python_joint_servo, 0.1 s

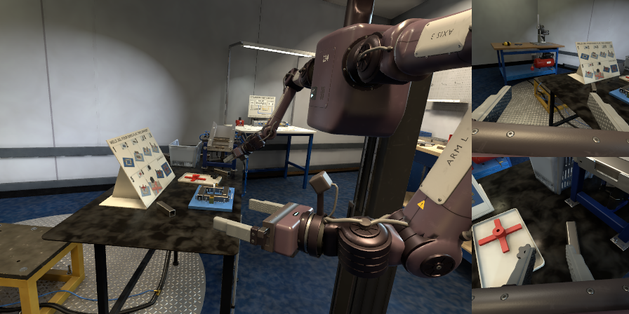R joints 14 93 -82 97 26 -31 -69, 376 -611 111, 65 -45 -61, -57 -82 0, 44. L joints -1 94 -79 109 67 29 -112, 366 347 249, 83 -56 -7, -56 -83 -4, 110. Torso joints 857. Base. Camera 401 795 462, -4 -97 -23, -100 3 7
right.servo_j([0.249, 1.619, -1.428, 1.700, 0.447, -0.545, -1.204])
right.gripper.move(0.044)
left.servo_j([-0.016, 1.638, -1.386, 1.896, 1.172, 0.498, -1.947])
left.gripper.move(0.110)
torso.move(0.857)
base.move(0.000, 0.000, 0.000)

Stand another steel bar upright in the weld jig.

right.servo_j([0.234, 1.545, -1.432, 1.526, 0.439, -0.479, -1.136])
